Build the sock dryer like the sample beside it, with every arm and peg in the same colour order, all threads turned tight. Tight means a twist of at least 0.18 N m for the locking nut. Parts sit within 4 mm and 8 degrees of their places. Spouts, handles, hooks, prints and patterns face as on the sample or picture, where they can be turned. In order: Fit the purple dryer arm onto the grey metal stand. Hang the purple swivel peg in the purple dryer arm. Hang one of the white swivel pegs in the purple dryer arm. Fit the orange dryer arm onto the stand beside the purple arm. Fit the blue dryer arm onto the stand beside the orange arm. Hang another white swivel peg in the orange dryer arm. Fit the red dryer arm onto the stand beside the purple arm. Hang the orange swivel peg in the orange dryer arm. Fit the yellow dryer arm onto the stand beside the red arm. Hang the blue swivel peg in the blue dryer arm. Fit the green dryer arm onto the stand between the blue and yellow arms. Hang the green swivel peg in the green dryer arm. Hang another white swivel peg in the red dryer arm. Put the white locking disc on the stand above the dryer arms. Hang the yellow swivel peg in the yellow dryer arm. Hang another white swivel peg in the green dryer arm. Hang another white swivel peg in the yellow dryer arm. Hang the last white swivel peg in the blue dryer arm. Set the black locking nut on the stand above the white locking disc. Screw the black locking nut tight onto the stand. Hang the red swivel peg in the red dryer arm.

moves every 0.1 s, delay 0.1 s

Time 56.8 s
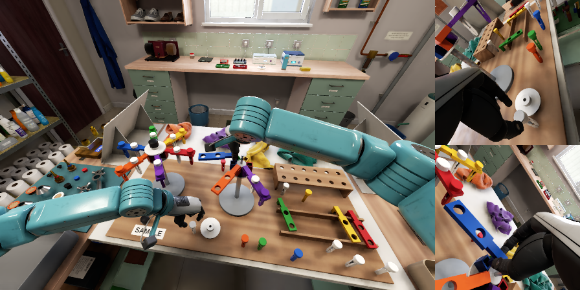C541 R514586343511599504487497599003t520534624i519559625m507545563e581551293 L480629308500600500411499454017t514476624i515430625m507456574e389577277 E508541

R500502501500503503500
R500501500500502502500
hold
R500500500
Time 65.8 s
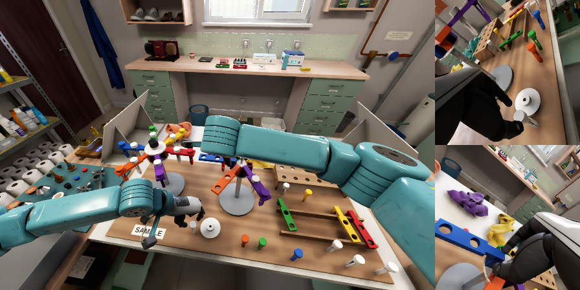C541 R511589339505599512545487588010t515529624i515565625m507543572e570553295 L480628308500600500411499454017t514476624i515430625m507456574e389577277 E508541

R499506497502508498500m499500502e489493502
R500507499e496495501
R500506499e500496501
R501507499m500501501e501496501
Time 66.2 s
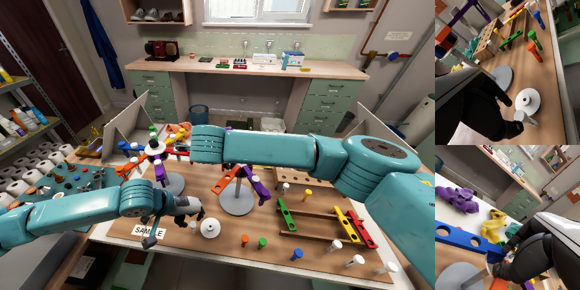C541 R511592339509599514553484583010t515529624i515565625m506543574e565550296 L480629308500600500411500454017t514476624i515430625m507456574e389577277 E508541

R501508499e502498500
R500509499499500500500e500498500
R500509499
hold
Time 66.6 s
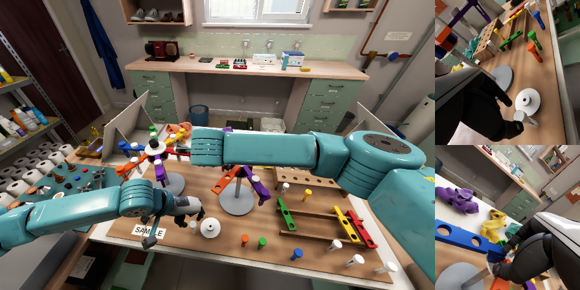C541 R511592339509598515553482583011t515529624i515566625m506544574e565548297 L480629309500600500411500454017t514476624i515430625m507456574e389577277 E508541

hold
R501503501e500494501 L500507501
R500496502t500499500e501485501 L500513502
R500487502e501478501 L500514501
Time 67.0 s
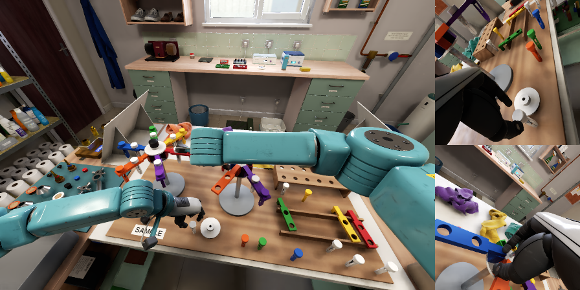C541 R511592339509599514553483583011t515529624i515566625m506544574e565546297 L480630308500600500411499454017t514476624i515430625m507456574e389577277 E508541

R500479499i500501500e500473501 L500511500
R508473497499501500500t500499500e507467499 L500507499
R518472498499502501500e517463496 L500504500t501498500i500502500
R534481499499505502500e527466493 Lt501496499i500503499
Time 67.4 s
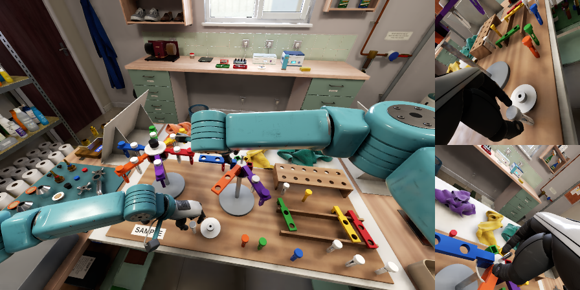C541 R513583338509599513554484583012t515528624i515566625m506544575e566535297 L480635309500600500411500454017t514476624i515431625m507456574e390579276 E508541

R547493498499507501500e538476490 Lt501498500i500502500
R552503498499507501500e541484488 Li499500500
R552510499499507502500e540493487 Lt500497500i500503500m500501499
R551514499499508502500e540501486 Lt500499500i500501500m500500501
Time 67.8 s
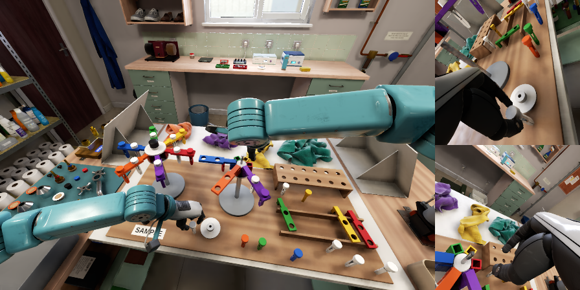C541 R533581337507599512562486578013t515527624i515566625m506544575e580524293 L480635309500600500411500454014t515473624i515432625m507456574e390579276 E508541

R551516498499509502500e538507485 Lt500496500i500504500
R550519497499509501500e534510485 Lt500496500i500504500
R549521496499510501500e532512484 L500498500
R548524496499511502500e530513483 L500491500500501500500t500499500i500501500
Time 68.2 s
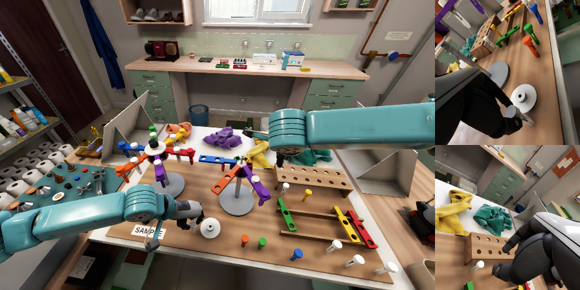C541 R554588336506599509572489569013t515527624i515566625m506544575e597526287 L480635309500600500411500454009t515470624i515436625m507456575e390579276 E508541

R547525495499512502500 L499481500500503500500t500496499i501505499m500500498
R545527493499513502500 L498476499500509500500t500495498m500500497
R544529491498514502500 L497476499500514500500t500494498i501507498m500500497
R543529491499515502500 L496476500500517500500m500500497
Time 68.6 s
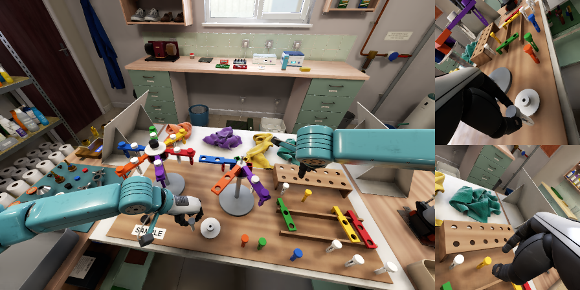C541 R574600334504600507583493555013t515527624i515566625m506544575e609533280 L479627309500600500407500462008t515470624i516436625m507456572e388576278 E508541

R543530491499515502500e515513486 L495476500500519500500m500500497
R543530491499515501500 L495475500500519500500i500505499m500500497
R543530491499515501500 L494473501499518500500t501494499m500500497
R544529490499514501500 L494469502499519500500
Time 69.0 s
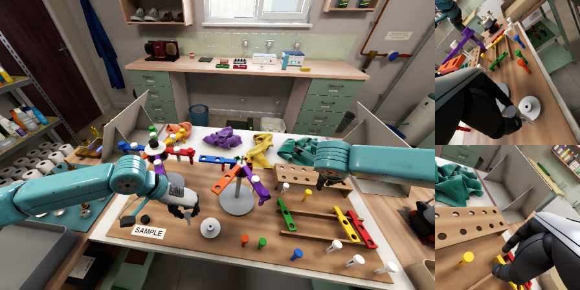C541 R592612330503600504594496535013t515527624i515566625m506544575e616539273 L477616308500600500401500488008t515470624i515437625m507456569e387568281 E508541

R544529490499514501500 L494465503499519500500m500500497
R544529491499514501500e508510489 L495458506500518500500
R543529492499513501500e506509491 L496452509500517500500
R541528492499512501500e504510493 L501449512499517500500
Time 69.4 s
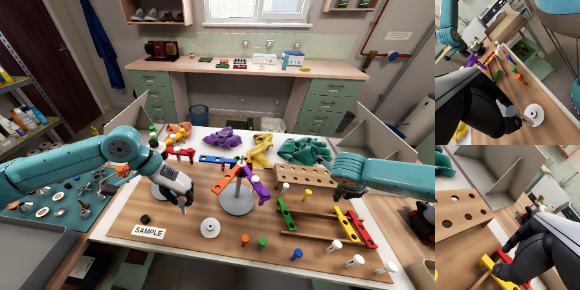C541 R611624326501600502599498515013t515527624i515566625m506544575e621544267 L475600310500600500401500516008t515469624i515436625m507456566e387562286 E508541

R538527492499512501500 L507450514499517500500
R530524494499509501500 L517456515500517500500
R519519497499505500500 L525464516500518500500
R509510499 L532474515500518500500
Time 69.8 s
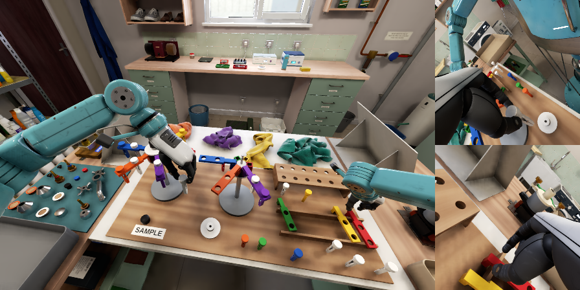C541 R626636323500600500600500500013t515527624i515566625m506544575e622549264 L479580316501600500408501540008t515469624i515436625m507456565e397556297 E508541

R502503500500501500500 L535483514500518500500
R500500500 L537489512500518501500
L538493512500518500500
L537497511501517500500
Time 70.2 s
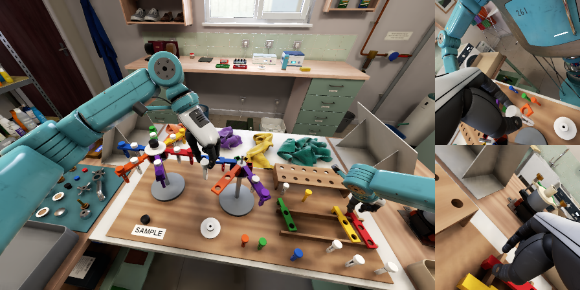C541 R627637323500600500600500499013t515527624i515566625m506544575e622550265 L494572322500600499423501564008t515469624i515436625m507456565e418551309 E508541

L533501509501515500500
L525506507501511500500e533493505
L517509505500507500500
L508506502500504500500
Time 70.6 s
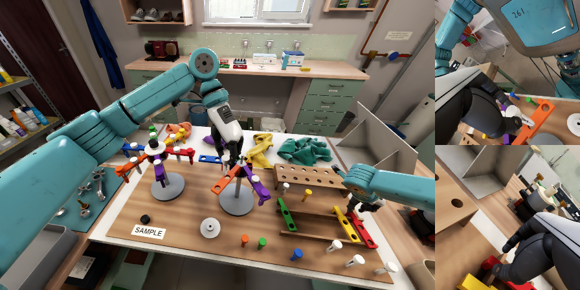C541 R627637323500600500600500499013t515527624i515566625m506544575e622550265 L507573326500600499437500578008t515469624i515436625m507456565e437548313 E508541

L502502501
hold
hold
hold
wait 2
